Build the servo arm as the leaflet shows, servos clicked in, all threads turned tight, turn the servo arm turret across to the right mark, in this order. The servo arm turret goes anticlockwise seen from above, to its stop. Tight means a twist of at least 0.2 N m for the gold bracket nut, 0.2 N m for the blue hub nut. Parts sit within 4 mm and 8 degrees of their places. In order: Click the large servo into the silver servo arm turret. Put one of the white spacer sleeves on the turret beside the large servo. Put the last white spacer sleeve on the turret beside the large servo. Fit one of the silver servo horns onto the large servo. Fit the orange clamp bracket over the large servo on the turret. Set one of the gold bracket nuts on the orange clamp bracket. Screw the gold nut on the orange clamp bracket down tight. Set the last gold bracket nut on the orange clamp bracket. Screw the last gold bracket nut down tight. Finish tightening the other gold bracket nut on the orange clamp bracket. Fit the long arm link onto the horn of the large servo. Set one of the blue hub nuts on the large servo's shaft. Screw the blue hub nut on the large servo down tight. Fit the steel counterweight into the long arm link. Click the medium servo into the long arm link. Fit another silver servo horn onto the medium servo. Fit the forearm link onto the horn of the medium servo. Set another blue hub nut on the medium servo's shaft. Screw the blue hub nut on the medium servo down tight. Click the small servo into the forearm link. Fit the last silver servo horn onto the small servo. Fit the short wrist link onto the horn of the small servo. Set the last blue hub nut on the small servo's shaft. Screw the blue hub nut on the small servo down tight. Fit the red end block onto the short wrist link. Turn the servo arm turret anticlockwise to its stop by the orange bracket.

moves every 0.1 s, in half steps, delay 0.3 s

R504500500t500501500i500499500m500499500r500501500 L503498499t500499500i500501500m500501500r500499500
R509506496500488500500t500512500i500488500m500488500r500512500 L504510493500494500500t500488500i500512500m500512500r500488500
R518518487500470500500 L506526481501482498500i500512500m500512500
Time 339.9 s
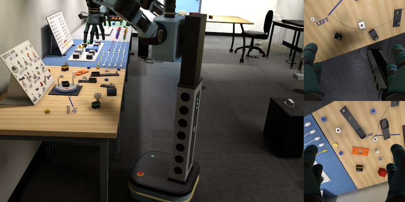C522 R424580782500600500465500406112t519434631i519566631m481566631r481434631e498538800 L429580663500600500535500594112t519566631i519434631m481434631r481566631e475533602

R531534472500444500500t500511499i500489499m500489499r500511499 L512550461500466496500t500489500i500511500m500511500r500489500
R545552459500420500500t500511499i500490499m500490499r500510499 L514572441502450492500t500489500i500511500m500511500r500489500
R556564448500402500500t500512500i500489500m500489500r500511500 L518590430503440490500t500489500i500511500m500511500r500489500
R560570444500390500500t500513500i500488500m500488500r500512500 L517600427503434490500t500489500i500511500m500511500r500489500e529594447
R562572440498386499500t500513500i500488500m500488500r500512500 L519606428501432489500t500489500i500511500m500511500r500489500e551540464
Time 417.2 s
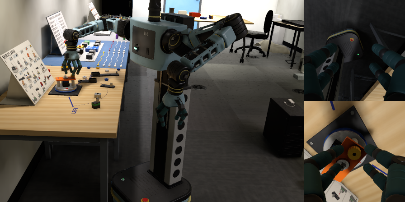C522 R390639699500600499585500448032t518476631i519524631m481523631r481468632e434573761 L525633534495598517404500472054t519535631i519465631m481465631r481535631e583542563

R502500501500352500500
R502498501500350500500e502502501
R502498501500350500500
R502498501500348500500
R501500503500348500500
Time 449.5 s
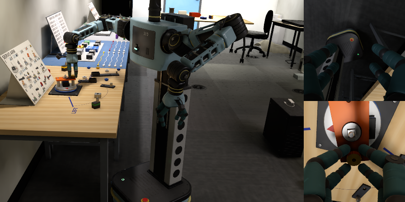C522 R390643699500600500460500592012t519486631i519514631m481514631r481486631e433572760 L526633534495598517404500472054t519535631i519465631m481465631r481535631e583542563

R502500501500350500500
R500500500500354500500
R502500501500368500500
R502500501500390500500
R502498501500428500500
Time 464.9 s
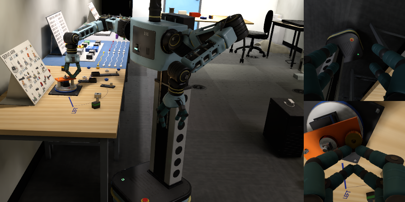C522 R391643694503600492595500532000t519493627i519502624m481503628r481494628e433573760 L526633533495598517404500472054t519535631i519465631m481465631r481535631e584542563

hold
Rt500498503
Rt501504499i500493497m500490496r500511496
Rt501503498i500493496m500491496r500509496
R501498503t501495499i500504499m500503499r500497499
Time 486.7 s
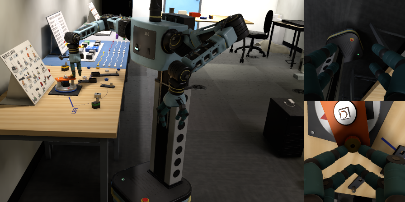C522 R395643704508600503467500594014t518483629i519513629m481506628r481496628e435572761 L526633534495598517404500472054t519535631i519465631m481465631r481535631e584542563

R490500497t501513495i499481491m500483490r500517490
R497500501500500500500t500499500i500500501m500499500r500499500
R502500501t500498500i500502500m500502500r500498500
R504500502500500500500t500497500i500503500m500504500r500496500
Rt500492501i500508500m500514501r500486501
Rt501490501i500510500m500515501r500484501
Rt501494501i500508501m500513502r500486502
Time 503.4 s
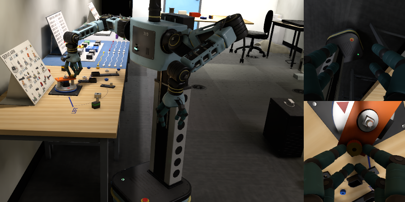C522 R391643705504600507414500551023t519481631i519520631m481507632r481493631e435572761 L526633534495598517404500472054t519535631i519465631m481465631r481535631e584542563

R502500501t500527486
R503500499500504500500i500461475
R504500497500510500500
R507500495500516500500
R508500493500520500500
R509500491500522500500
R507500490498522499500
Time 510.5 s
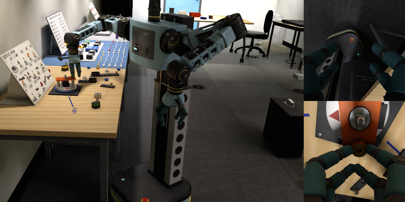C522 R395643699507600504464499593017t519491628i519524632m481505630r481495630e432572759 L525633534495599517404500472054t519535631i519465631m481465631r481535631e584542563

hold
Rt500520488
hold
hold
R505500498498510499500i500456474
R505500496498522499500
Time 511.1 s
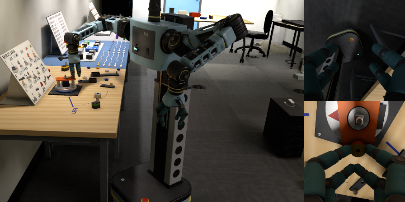C522 R395643699507600503463500593017t519489629i519522632m481505630r481495630e433572760 L525633534495598517404500472054t519535631i519465631m481465631r481535631e584542563

R505500496500532500500
R504500493500534500500
R505500496500526500500
hold
R505500498498506499500
hold
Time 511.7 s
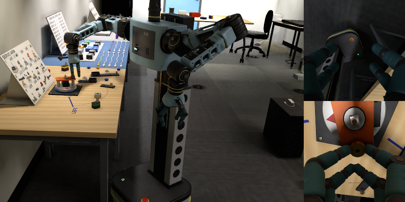C522 R395643699507600502474500597017t518489629i519522632m481505630r481495630e433572760 L525633534495598517404500472054t519535631i519465631m481465631r481535631e584542563

hold
R504500497498506499500
R504500497498512499500t501522487i500457475
hold
hold
hold
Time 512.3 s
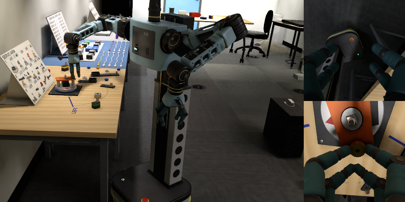C522 R395643699507600501483500599017t518488629i519522632m481505630r481495630e433572760 L525633534495598517404500472054t519535631i519465631m481465631r481535631e584542563

hold
R504500497500508500500
R504500497500514500500
hold
hold
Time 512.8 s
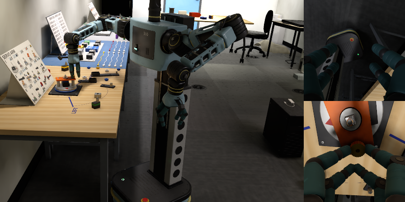C522 R395643698507600501487500599018t518489629i519522632m481505630r481495630e433572760 L525633534495598517404500472054t519535631i519465631m481465631r481535631e584542563

hold
hold
R504498497498508499500
R502498496498514499500
hold
hold
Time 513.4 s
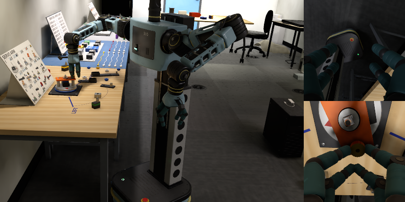C522 R395643698507600501492500600018t518488629i519522632m481505630r481495630e432572760 L525633534495598517404500472054t519535631i519465631m481465631r481535631e584542563

hold
hold
R497498505t500517491i499466484m500473481r500528481
R496498511t500506498i500488497m500490495r500510495
R498496512500500500500t500499500i500501500m500501500r500499500
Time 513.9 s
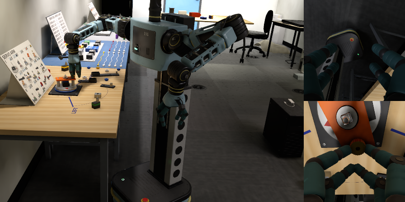C522 R395643698508600500498500600017t519489628i519522632m481505630r481495630e432572760 L526633534495598517404500472054t519535631i519465631m481465631r481535631e584542563

Rt500498500i500504500m500503500r500497500
R498490508t500497500i500506500m500505500r500495500
R499482506t500489500i500510499m500518500r500483500
R498472504t501487501i500505500r500483501
R501470503i500499500
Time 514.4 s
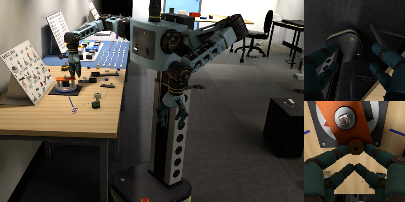C522 R395643699508600500498500600024t518484630i519524632m481508630r481492630e433572760 L526633534495598517404500471054t519535631i519465631m481465631r481535631e584542563

R502476501t500498501i500496500m500506500
Rr500497500
Rt500503500m500502500
hold
Rt500501500
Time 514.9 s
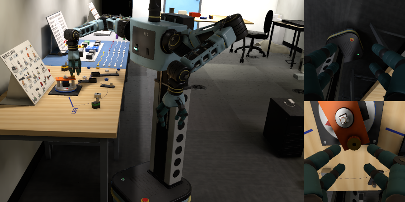C522 R395638699508600500498500600039t519472631i519527632m481525631r481475631e434572761 L526633534495598517404500472054t519535631i519465631m481465631r481535631e584542563

hold
R497496510500506500500r500499500
R489490524500514500500e513506505
R476486544498530499500e522510510
R464482567498544499500e531508515
R454494584500556500500e534506516
R450514591500560500500e528508511
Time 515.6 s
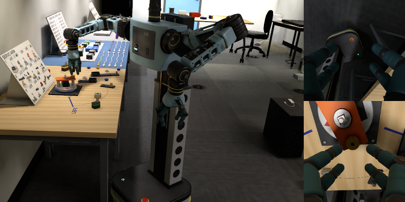C522 R394637700508600500500500600036t519474631i519526631m481526631r481474631e435572761 L526633534495598517404500472054t519535631i519465631m481465631r481535631e584542563

R454530584500556500500
R462534570500546500500
R475526550502532501500
R487514527502518501500
hold
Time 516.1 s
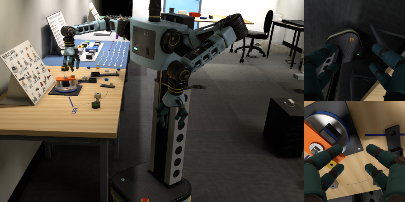C522 R385637716508600496536501593036t519474631i519526631m481526631r481474631e441574764 L526633534495598517404500472054t519535631i519465631m481465631r481535631e584542562

hold
hold
B500500499
B500496493
B500490480
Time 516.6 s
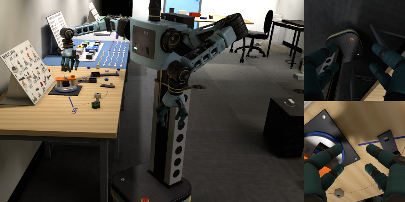C522 R382641722508600495549500587036t519474631i519526631m481526631r481474631e442574764 L526633534495598517404500472054t519535631i519465631m481465631r481535631e583542562

B501482465
R496504507 B501475451
B501469440
B500465432
B500463427
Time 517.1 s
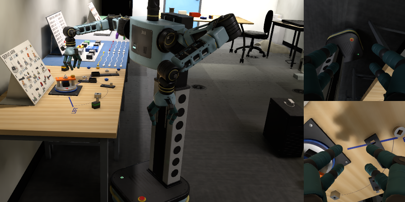C522 R384640735507600495555500583036t519474631i519526631m481526631r481474631e445574771 L514633537496598517402500478054t519535631i519465631m481465631r481535631e576542562

B500462424
B500462425
B500464430
B500468437
B500474447
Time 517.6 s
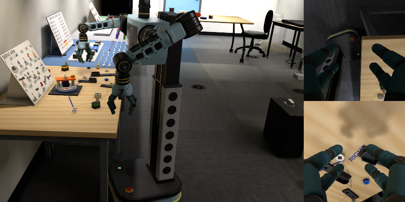C522 R393641778506600494573500569036t519474631i519526631m481526631r481474631e463574800 L475633556500598517400500501054t519535631i519465631m481465631r481535631e539542566

B501480460
B501487475
B500494489
hold
hold
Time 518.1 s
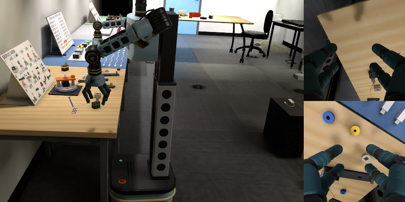C522 R413641816504600492586500551036t519474631i519526631m481526631r481474631e485574821 L443633581504599517403500523054t519535631i519465631m481465631r481535631e509542576

hold
hold
hold
R497524501
R494546499
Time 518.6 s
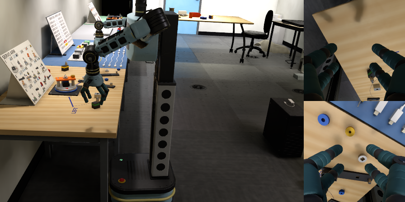C522 R414641817504600492587500550036t519474631i519526631m481526631r481474631e487574823 L442633582504598517403500524054t519535631i519465631m481465631r481535631e506542577

R491566500500498500500
R490568501502498501500
R495550502
hold
hold
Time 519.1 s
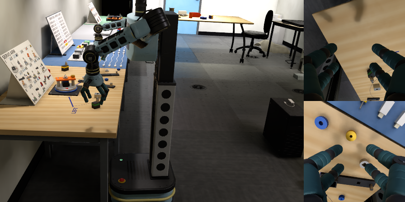C522 R413647817505600492586500550036t519474631i519526631m481526631r481474631e485573823 L442633582504598517403500524054t519535631i519465631m481465631r481535631e506542577

hold
hold
hold
R499510493
R498522487
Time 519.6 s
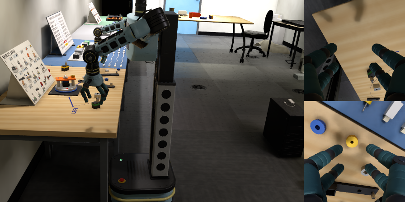C522 R412653817504600493586500551036t519474631i519526631m481526631r481474631e482573824 L442633582504598517403500524054t519535631i519465631m481465631r481535631e506542577

R498534487
R499542493
R501542498
R502536501
R503524499
hold
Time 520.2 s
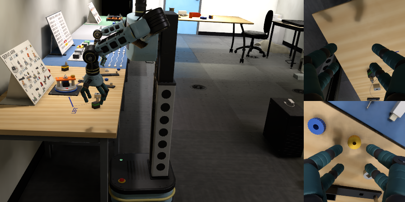C522 R412658816504600493586500551036t519474631i519526631m481526631r481474631e479573824 L442633582504598517403500524054t519535631i519465631m481465631r481535631e506542577

hold
hold
hold
Rt500512500i500487500m500489500r500512500
hold
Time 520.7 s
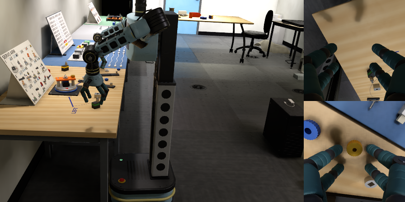C522 R412663816504600493586500551036t519474631i519526631m481526631r481474631e477573824 L442633582504598517403500524054t519535631i519465631m481465631r481535631e506542577

R502500501t500510500i500492500m500489501r500512500
Rt500499500i500499499m500496500r500506500
R502500501t500503499i500494498m500499500r500502499
Rt500507497i500488496m500495497r500506497
Rt500512496i500482494m500489495r500511495
Rt500513495i500480492m500486494r500513494
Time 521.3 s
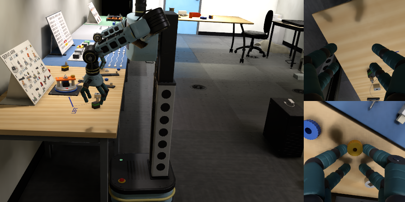C522 R412663816504600493586500551022t519482632i519520632m481515631r481486631e477573824 L442633582504598517403500524054t519535631i519465631m481465631r481535631e506542577

R500488496m500490496
R498470487i500480492
R491458463500496500500
R479458425500494500500
R467462389500490500500
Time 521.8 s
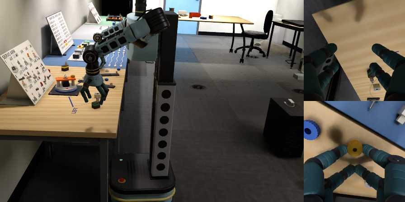C522 R412663816504600493586500551019t519483631i519518632m481507627r481494627e477573824 L442633582504598517403500524054t519535631i519465631m481465631r481535631e506542577

R460466364498490499500
R456466355498488499500
R456466351498488499500
R456466351499488502500
R457464349499488502500e388486471
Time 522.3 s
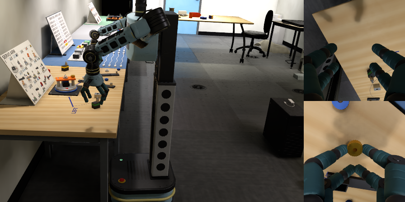C522 R407655800504600494584500555019t519483631i519518632m481507628r481494627e473572824 L442633582504598517403500524054t519535631i519465631m481465631r481535631e506542577

R457464349499488502500e382480458
R457464349497488501500e378474445 Le497496501
R456466351498488499500
R458466352498488499500
R456464351499488502500
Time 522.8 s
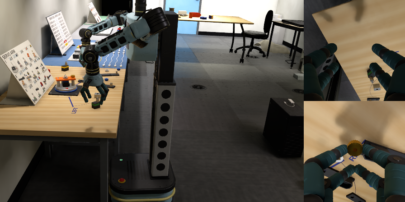C522 R398649773505600494579500561019t519483631i519518632m481507628r481494627e451570819 L442633582504598517403500524054t519535631i519465631m481465631r481535631e506541577

R457464349497488501500
R457464349497488501500
R456466351497488501500e416482383
R456466351499488502500e425488375
R456464351499488502500e436488367
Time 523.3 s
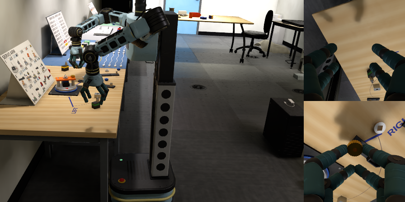C522 R389642742506600495574499568019t519483631i519518632m481507628r481494627e427566803 L442633582504598517403500524054t519535631i519465631m481465631r481535631e506541577

R458472352499488502500e448498362
R459486357496488503500e459508362
R464500373496490503500e472514371
R470510400496492503500
R478512431
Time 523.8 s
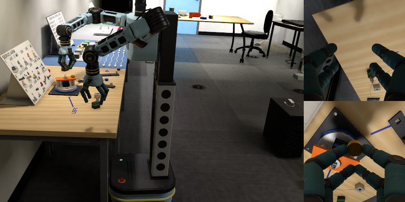C522 R379635709507600496567499574019t519483631i519518632m481507628r481494627e412564777 L442633582504598517403500524054t519535631i519465631m481465631r481535631e506541577

R488508464
hold
R498502499499500502500
hold
hold
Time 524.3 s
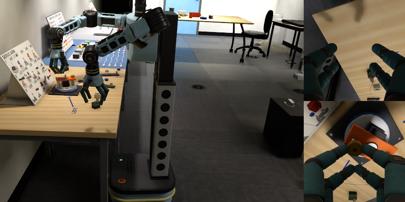C522 R374636688507600495563499578019t519483631i519518632m481507628r481494627e408567756 L442633582504598517403500524054t519535631i519465631m481465631r481535631e507541578

hold
hold
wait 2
R502498505
hold
hold
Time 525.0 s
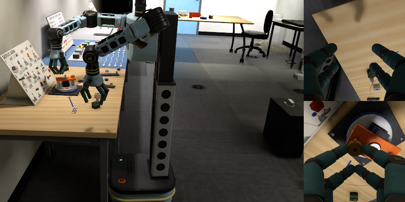C522 R373636688506600495563500578019t519483631i519518632m481507628r481494627e408567756 L442633582504598517403500524054t519535631i519465631m481465631r481535631e507541578

hold
hold
R504508502
R504516502
R505522503
R504520502
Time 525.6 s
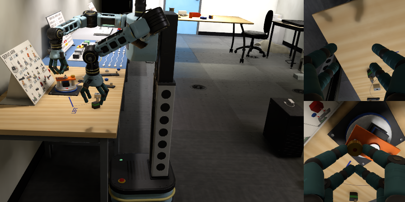C522 R373636688506600495563500578019t519483631i519518632m481507628r481494627e408567756 L442633582504598517403500524054t519535631i519465631m481465631r481535631e507541578

R504514502
hold
hold
hold
hold
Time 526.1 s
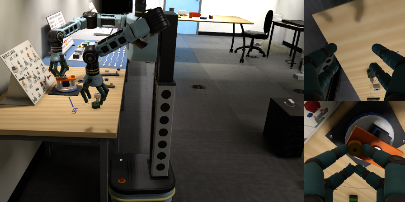C522 R373640688506600495563500578019t519483631i519518632m481507628r481494627e408569756 L442633582504598517403500524054t519535631i519465631m481465631r481535631e507541578

hold
R502502501
R502508501
R504514502
R503512504
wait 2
R497500501500526500500
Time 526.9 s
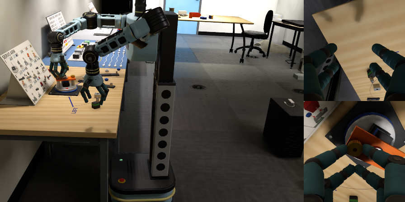C522 R374641688506600495563500578019t519483631i519518632m481507628r481494627e408569756 L442633582504598517403500524054t519535631i519465631m481465631r481535631e507541578

R495500497500556500500
R489500496500594500500
R485500494499620502500
R481500497499636502500
R479500500499642502500
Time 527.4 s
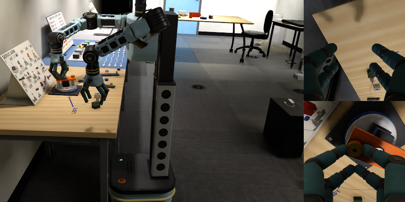C522 R373642688506600494571500570019t518483631i519518632m481507628r481494627e408570755 L442633582504598517403500524054t519535631i519465631m481465631r481535631e506541578

R479500505497644501500
R481500510497644501500
R483500514497644501500
R486500517498644499500
R489500521500644500500e502480492
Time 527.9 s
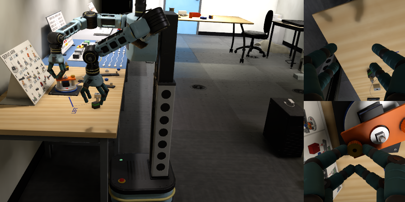C522 R369642687498600492599500486019t518483631i519518632m481507628r481494627e408568755 L442633582504598517403500524054t519535631i519465631m481465631r481535631e506541578

R492500523500642500500
R496500520500626500500
R499500518500604500500
R502500513499568502500
R502500508499536502500
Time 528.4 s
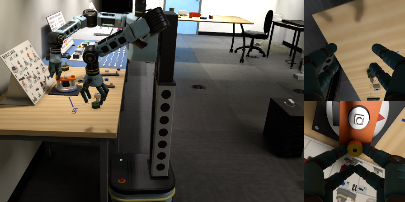C522 R366642690492600497541500409019t518484631i519518632m481507628r481494627e408565755 L442633582504598517403500524054t519535631i519465631m481465631r481535631e506541578

hold
hold
hold
hold
Rt500506499i500489497m500497499r500503499
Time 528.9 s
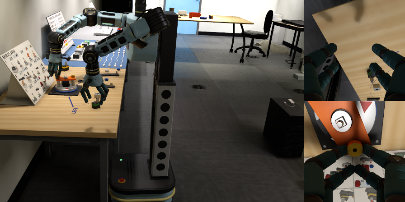C522 R365642692491600500493500400019t518484631i519518632m481507628r481494627e409564754 L442633582504598517403500524054t519535631i519465631m481465631r481535631e506541578

Rt500499500i500499500m500501500r500501500
Rt500498500i500502500m500502500r500498500
Rt500496500i500504500m500504500r500496500
Rt500493500i500506499m500510501r500489501
Rt500495500m500511502r500487502
Rt500498500i500502500m500510503r500488503
Ri500499500m500507502r500492502
R502496501
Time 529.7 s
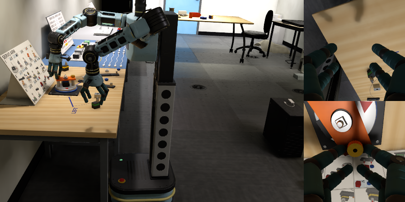C522 R365642692491600500493500400030t518477631i519524632m481514629r481487628e409564754 L442633582504598517403500524054t519535631i519465631m481465631r481535631e506541578

R502492501r500497501
R506490501499500497500
R513490500499500493500m500501501
R522492501500500488500m500501500
R528496499500500487500m500501500
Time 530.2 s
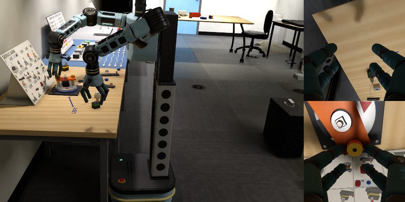C522 R365642692491600500493500400031t518476631i519524631m481522631r481477631e409563754 L442633582504598517403500524054t519535631i519465631m481465631r481535631e506541578

R525498500500484488500
R516500500500458491500
R508500502500422496500
R504500502501388498500
R502498501500364500500
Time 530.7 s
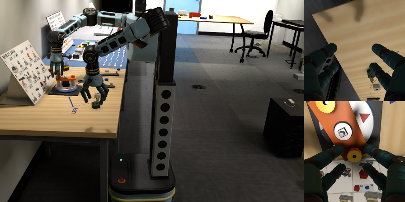C522 R370641691498600500497500400031t518476631i519524631m481523631r481477631e409564754 L442633582504598517403500524054t519535631i519465631m481465631r481535631e506541578

R502498501500352500500
R501498503500348500500
R503500504502348501500
R501498503502348501500
R503500504502348501500
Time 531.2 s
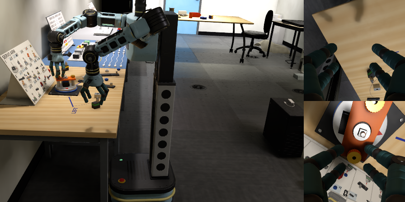C522 R370641691500600500572500431031t518476631i519524631m481523631r481477631e408566755 L442633582504598517403500524054t519535631i519465631m481465631r481535631e506541578

R504500502500348500500
R504500502500348500500
R501498503500348500500
R501498503500348500500
R501498503500348500500e501500498
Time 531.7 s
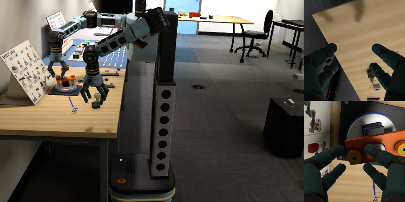C522 R370641691500600500598500520031t518476631i519524631m481523631r481477631e408568755 L442633582504598517403500524054t519535631i519465631m481465631r481535631e506541578

R502500501500348500500
R502500501500348500500
R502498501500348500500
R503498504500346500500
R503498504500346500500
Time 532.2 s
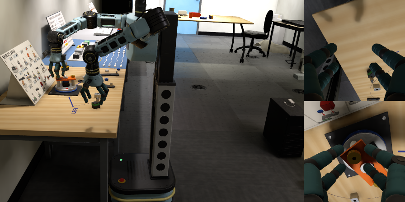C522 R370641691500600500518500598031t518476631i519524631m481523631r481477631e408568756 L442633582504598517403500524054t519535631i519465631m481465631r481535631e506541578

R503500504500348500500
R502500501500348500500
R502498501500348500500
R502498501500348500500
R501498503500348500500
